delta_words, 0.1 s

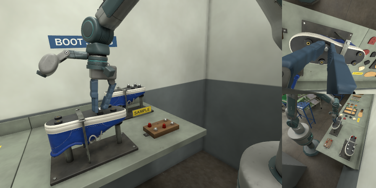R -162 160 469, -13 99 -7, -87 -15 -47, 13. Camera 353, -2 25 97, 100 7 0

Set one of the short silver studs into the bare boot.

R down 1 away 3 cw 31 close 2
